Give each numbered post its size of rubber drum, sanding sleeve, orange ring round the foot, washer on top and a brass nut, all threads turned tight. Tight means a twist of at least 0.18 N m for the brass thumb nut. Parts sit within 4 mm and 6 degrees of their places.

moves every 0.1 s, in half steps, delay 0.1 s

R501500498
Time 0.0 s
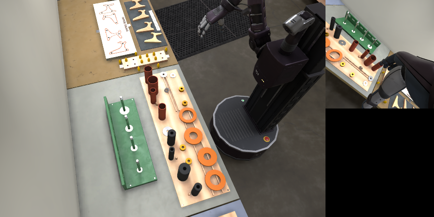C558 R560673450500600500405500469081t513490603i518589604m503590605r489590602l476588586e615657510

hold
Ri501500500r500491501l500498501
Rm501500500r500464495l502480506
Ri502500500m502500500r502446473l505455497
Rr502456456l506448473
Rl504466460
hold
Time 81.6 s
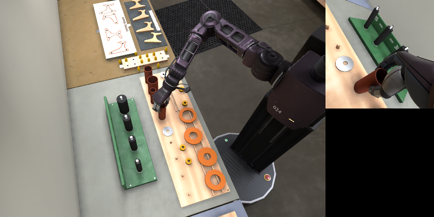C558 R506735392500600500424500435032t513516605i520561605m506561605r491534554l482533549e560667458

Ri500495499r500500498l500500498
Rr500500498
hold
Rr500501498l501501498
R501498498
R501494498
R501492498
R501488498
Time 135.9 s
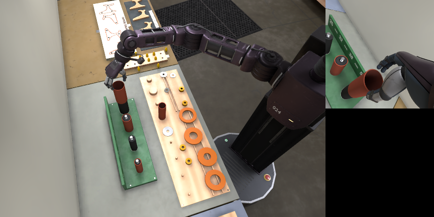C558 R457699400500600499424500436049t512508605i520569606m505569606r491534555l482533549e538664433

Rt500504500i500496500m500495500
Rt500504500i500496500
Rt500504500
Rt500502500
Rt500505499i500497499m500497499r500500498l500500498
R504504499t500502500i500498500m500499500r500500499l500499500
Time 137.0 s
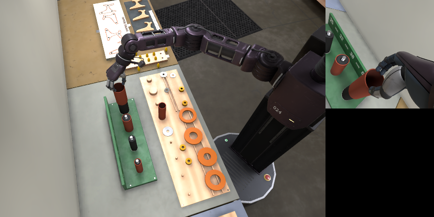C558 R458705400500600499423499436036t512515604i520564605m505564605r492534555l482533550e538666434

R499564498
R501564498m500501500
R501564498t501499500i500501501
R502564499
R502562499i501501501
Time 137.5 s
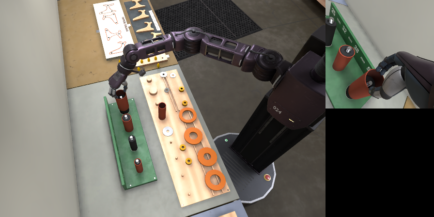C558 R457719400500600499423499436036t512515604i519563605m505564605r491534555l482533550e538670433

R501558498t501499501
R501552498
R501542498i500502500
R504532499t501499500
Ri500503500
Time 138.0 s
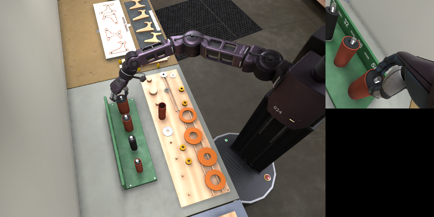C558 R458726400499600498423498436037t512515605i520563605m505565605r491534555l482533550e537673432

Rm500499501
Rt502498501
R501530498505498496500i501503501
hold
hold
R501512498t502496500i501506501m500502501
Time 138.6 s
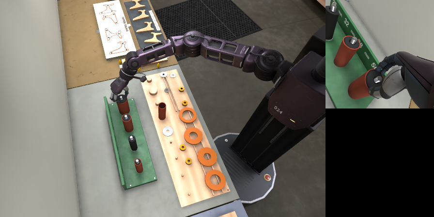C558 R457726400498600498423498436037t512514605i520563605m505565605r491534555l482533550e537673432

R503496497i501507501
R521484494t502495500i501507501m501502501
R545474491t500495500i500507500m501506501
R578472488t499498500i499501500
R600480485m500503500
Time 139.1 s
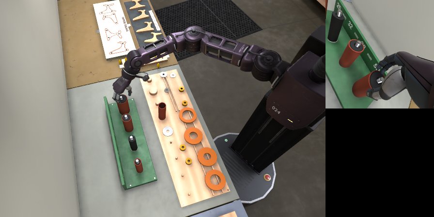C558 R465723398500600500424500435050t514508605i520572606m506570606r491534555l482533550e543669441

R610492483m499500499
R607498481e552482558
R607500481
R605502482
R597502484i500499499e542492536
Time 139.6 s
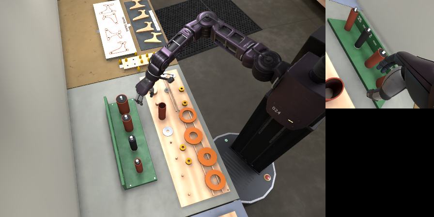C558 R492721394499600500424500435049t513509605i520570606m505570605r491534555l482533550e556663455

R583506486e536500529
R559508489
R537510491
R519508494
hold
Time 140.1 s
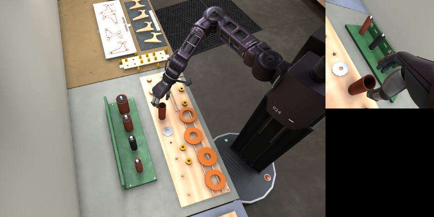C558 R506723392500600500424500435048t513509605i520569605m505570605r491534555l482533550e562663459

hold
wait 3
R499502496
hold
hold
hold
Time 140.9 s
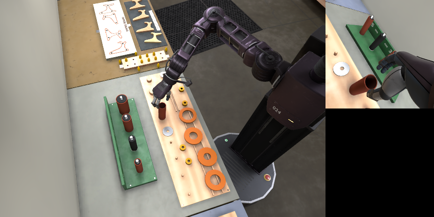C558 R506724392500600500424500435048t513509605i520569605m505570605r491534555l482533550e562663459

R502512499
R500526500t500505500i500495500m500495500
R499538498
R501542498
R501536498t500503499
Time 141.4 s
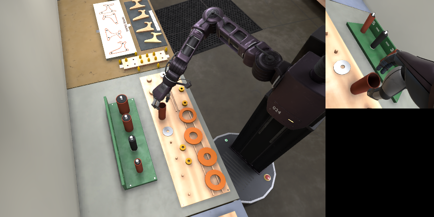C558 R506729392500600500424500435040t513512605i520565605m505566605r491534555l482533550e560664458

R502526499t500508499i500496500m500496499r500500498l500500498
Rt500502500i500499501m500498500r500501500l501500500
R501504498t499499500m501500500r500500501
Ri500501500r500500501
Ri500494499m500495500
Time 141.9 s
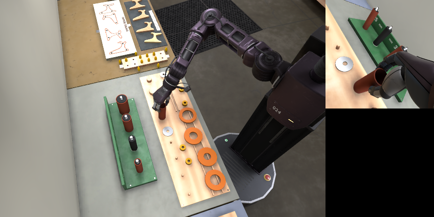C558 R506734392500600500424500435036t513515604i520564606m505564605r492534555l482533550e559664457

Rm500495500
Ri500495500m500495500
Rt500503500i500499500m500499500
Rt501509499i499497499m500497499r500500499l500500499
Rt501515498i499494499m499494498r500500497l500500498
Rt501516497i499492498m499493497
Rt501516497i499491498m500491497l501500498
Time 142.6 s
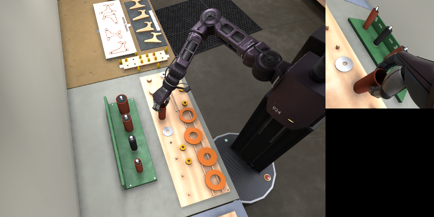C558 R506734392500600500424500435031t512517604i520560605m505560605r492534554l482533549e559664457

Ri499490498r500500498l501500498
Rr500500498
Rr500500498l500500498
hold
Rr500500498l500500498
hold
R504498499
Rr500501498l500501499
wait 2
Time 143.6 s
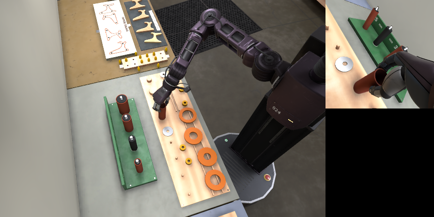C558 R506734392500600500424500435030t512517604i520560605m506560605r492534548l482534544e559664457

R504496499500506500500
R504494499500512500500
R504494499500516500500
R502494499500518500500
R502494499500520500500t504515497r500501499l500501499
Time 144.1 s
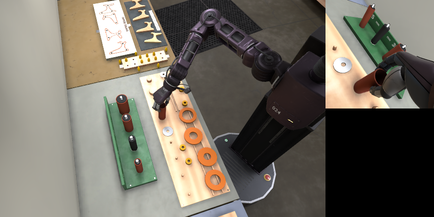C558 R506734392501600500418501443030t510517604i520560605m506560605r492534548l482534544e559664457

R504492499500520500500
R502492499501520502500
R502492499499518502500
R502492499499512502500t506516497m499490497r499501500
R502492499500506500500
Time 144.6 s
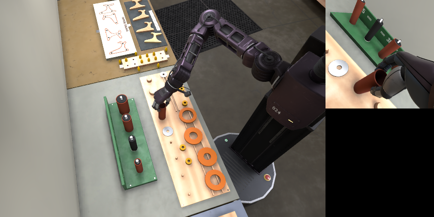C558 R506734392500600499410500456030t509517604i521559605m506561606r492535547l482535543e559665457

Rt508516497
hold
Rt509516497
R502492501501494502500t510513497i498494498m499493497
R502494501501482502500t509511498i498495499m499494498
R504494501500472500500t508510498
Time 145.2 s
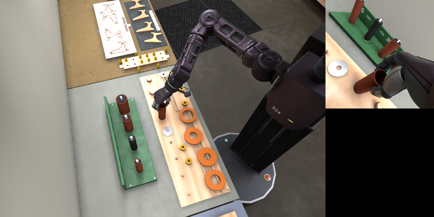C558 R506734392500600500412500453030t511517605i521559605m506560606r491536547l482535543e559664457

R504494499500464500500t506508498i499495499
R504494499500470500500t504507499i499495499m500495499
R504492499
R505490496t501507499m500496499r500500501l500500501
Rt500506499
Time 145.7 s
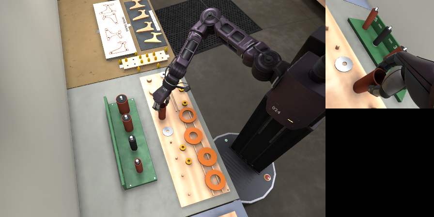C558 R505733392500600500424500435032t515517605i520561606m505560606r491536547l482535543e560663458

R503490497
R504490499t499506499r500500501
Rl501499501
R504490499
Rt499506499
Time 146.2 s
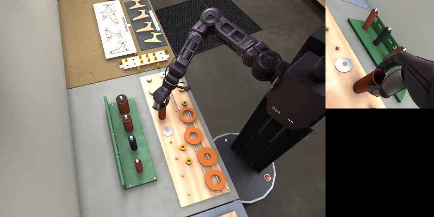C558 R506733392500600500424500435032t515516605i520561606m505561606r491536549l482534544e560663458

Rt498506499i500495499
R504492499
R504490499
hold
R504492499
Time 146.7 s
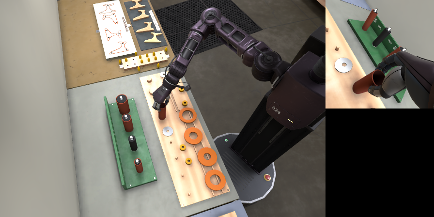C558 R506732392500600500424500435032t513516605i520561606m505561606r491536549l482534545e560663458

R504492499
R504490499
hold
R504488499
hold
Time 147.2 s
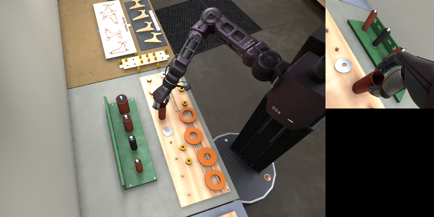C558 R506731392500600500424500435032t513516605i520561606m505561606r491536549l482534545e560663458

hold
hold
R504500499t499503499i499498499m500498499
R504504499t501500500i500501500m500501500
R504508499t500498500i500502500m500502500
R504514499t500496500i500504500m500504500
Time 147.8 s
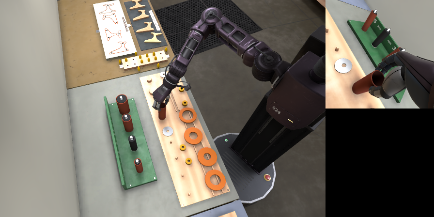C558 R506731392500600500424500435034t513516605i520562606m505562606r491536549l482534545e560663458

R504514501t500495500i500506500m500506500r500500501l500500501
R505506503t500497500i500504500m500505499
R507500502t500499500i500502500m500502499r500497503
R506498500t500501500i500499500r500498503l500500501
R504498499m500499500r500499503l500500501
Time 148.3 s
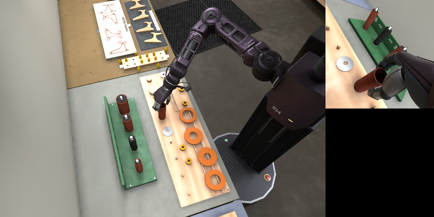C558 R507733393500600500424500435043t512511605i520567606m505567605r491534551l482534546e560663458

R502496499r500500502l500500501
Rr500500502l500500501
R502496499r500500502l500500501
Ri499499499m501498500l500500501
Rl500500501
Ri499498499r500500501l500500501
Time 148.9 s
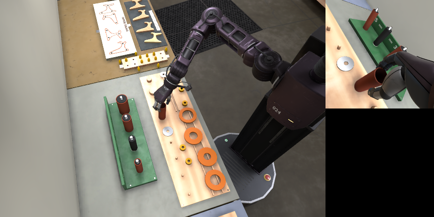C558 R507733393500600500424500435042t512512605i520567605m505567606r491534555l481534547e561663458

Ri500499500
Rm499500500l501499502
Ri501501501
hold
R504498499
R504496501
R505494503
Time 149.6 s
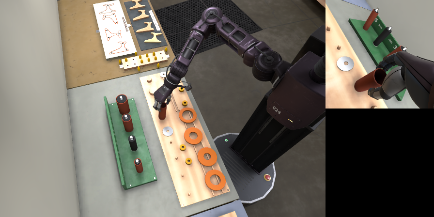C558 R507732393500600500424500435041t512512605i520567606m505566606r491533556l482533550e561663458

R504494501
R504494501
R504494499
hold
R501496498
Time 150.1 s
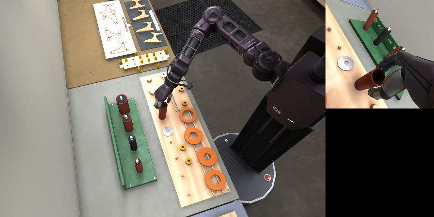C558 R508731394500600500424500435041t512512605i520567606m505566606r491533556l482533550e562662459

hold
hold
hold
R498504494
R493508492
R493512490
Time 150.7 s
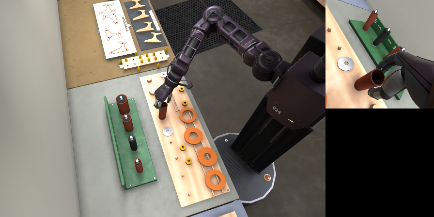C558 R507731393500600500424500435041t512512605i520567606m505566606r491533556l482533550e561662459

R493512490
R496508493
hold
hold
hold
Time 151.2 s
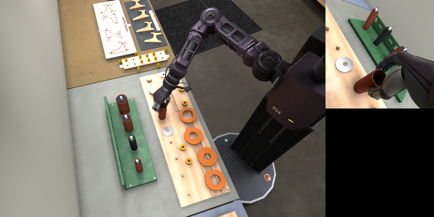C558 R506733392500600500424500435041t512512605i520567606m505566606r491533556l482533550e559663457

R504502499
R506504498t500501500i500499500m500499500
R506510498t500506499i499497499m500497499r500500499l500500499
R504514499t500501500i500499500m500499500r500501500l500500501
Rt500505499i500497499m500497499r500500499l500500499
Rt500499500i500499500m501500500r500500501l500500501
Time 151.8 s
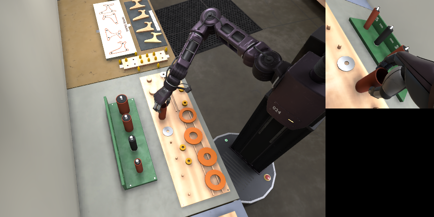C558 R507736392500600500424500435037t512515604i520565605m505564605r492534555l482533550e559663457

R501500498
Rm500501500
hold
Rt500504500i500495500m500495500r500500499
R499496498m500496500
R498492499t500504500m500496500
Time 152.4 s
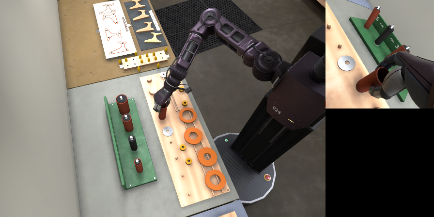C558 R507736392500600500424500435033t512516604i520561605m505561605r492534556l482533550e559664457

R498490499t500501500i500501500m500501500l500500499
R499492498i500501500m500501500r500500499
R499492498
R499492498t501502500i500499500m500499500l501500499
R499492498
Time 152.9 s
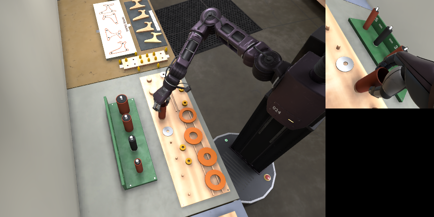C558 R506734392500600500424500435034t512516604i520562605m505563605r492534555l482533549e559663457

R501492498500498500500
R501492498t500502500i500498500r500501499
R501492498
R501492498
R502492499
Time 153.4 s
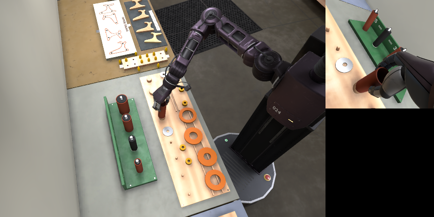C558 R506732392500600500424500435034t513516605i520562606m505562605r492534554l482533549e560663458

R502492499
R501494498e504506505
R501496498
hold
hold
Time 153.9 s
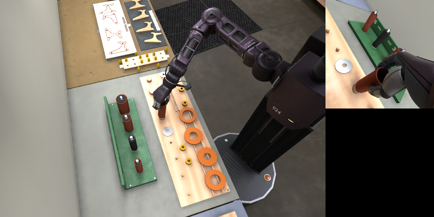C558 R506730392500600500424500435034t513516605i520562606m505562605r492534554l482533549e560664458

hold
R498484492
R491466484t500503500
R475452464l500500499
R458446441
R449442425499500498500
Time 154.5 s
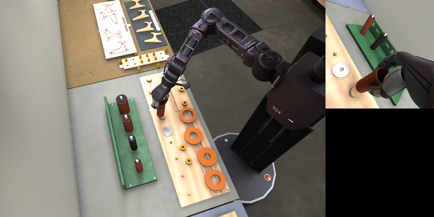C558 R502723387500600500424500435033t513516605i520562606m505562605r492534554l482533548e556664455

R446442422
R446442422
R444442423502500499500
R444444421501500498500
R443446419e446494416
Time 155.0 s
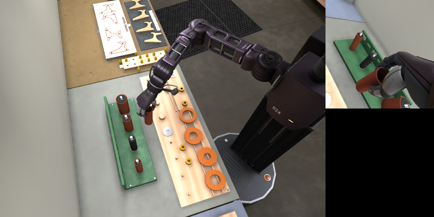C558 R488709368502600500424502435033t513516605i520562606m505562605r492534553l482533548e540667437

R446452422e454488413
R449462425
R459486439500500500500
R468508455
R483524478
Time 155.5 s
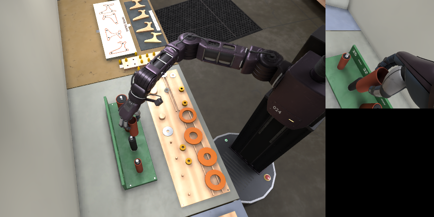C558 R475701350504600500424503435033t513516605i520562606m505562605r492534553l482533548e531666417

R496528493
R502518501
hold
R504500501
hold
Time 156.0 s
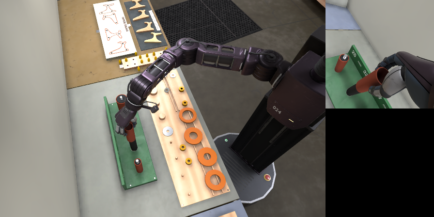C558 R473705348504600500424503435033t513516605i520562606m505562605r492534553l482533548e530667416

hold
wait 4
R511498509492502509500
R519500515486502517500
R523502520483500520500
R522504517484498517500
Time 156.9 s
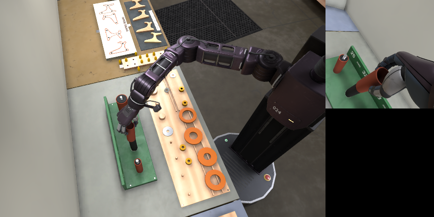C558 R475706350496600494424493435033t513516605i520562606m505562605r492534553l482533548e533668424

R515506508491500511500
R506506500
R501504496500500500500
R496502493
R491500490506500492500
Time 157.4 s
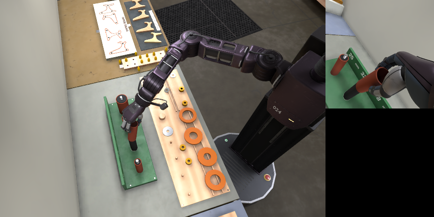C558 R476707351490599488425484436033t513516605i520562606m505562605r492534553l482533548e535669428

R488500487513500486500
R487502485516500483500
R488506487514500483500
R493506492511500488500e489490468
R499506496
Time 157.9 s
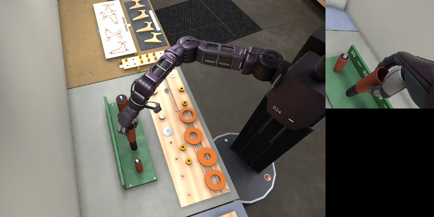C558 R473708349502600498424500435033t513516605i520562606m505562605r492534553l482533548e531668417

R502504499504500499500
hold
R502500499500500500500
R502500499
hold
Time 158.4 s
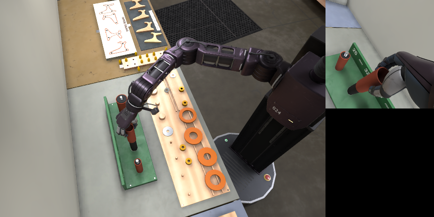C558 R473709349504600500424503435033t513516605i520562606m505562605r492534553l482533548e531667416

Rt500501500i500499500
R502498499t500499500i500499500m500499500
R504478499501500502500t500498500i500502500m500502500
R504448499500500506500
R506440498498500507500
R506460500499500504500
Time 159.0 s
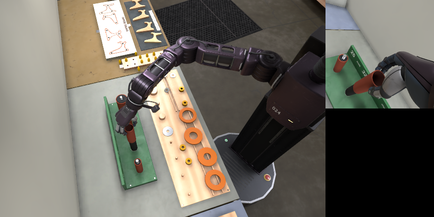C558 R473701348501600500424500435037t512514605i520564606m505564605r492534553l482533548e531665417

R504482501i500501500
Rr500500501l500500501
Rt500501500i499500500
Rt500506500i500494500m500494500r500499502l500500502
R502498499
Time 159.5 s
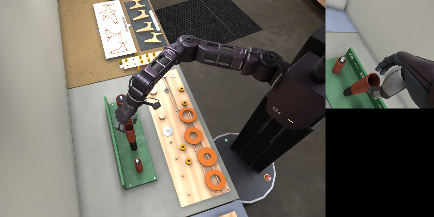C558 R473699349500600500424500435035t513516605i520563606m505563606r492534555l482533549e531665417

Rt500506500i500493500
Rt500501499i500498499m500499499
Rt500506499i499496499m500497499r500500499l500500499
Rt500503500i500498500m500497500r500501500l501500500
Rt500504500i500497500m500498500r500500499
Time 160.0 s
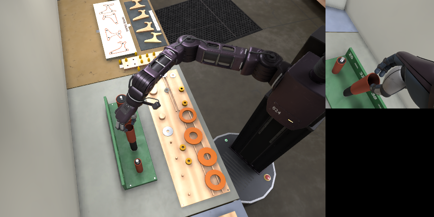C558 R473699349500600500424500435020t513523604i520556605m505557605r492534555l482533549e531665417

Rt500503500i500497500m500498500r500500498l500500498
R504500499t500499500i500501500m500499500r500500501l500500501
R502512499t500499500i500501500r500500501l500500501
R502526499
R502540499
R502556499
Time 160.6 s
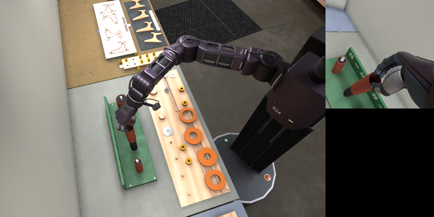C558 R473702348500600500424500435019t513523604i520555605m505555605r492534556l482533550e531666417

R500564500m500501500
R500568500
R502570501m500501501
R502570501i500501501
R502568501
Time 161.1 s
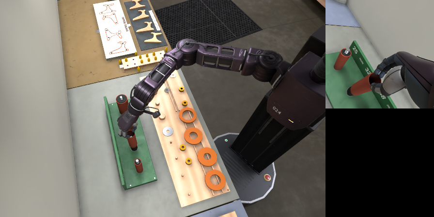C558 R473717348500600499424499435019t513523604i520555605m505555605r492534556l482533550e531672417

R502564499
R504552499
R502540501i500502500m500501500e498506494
R505530503
R502530501
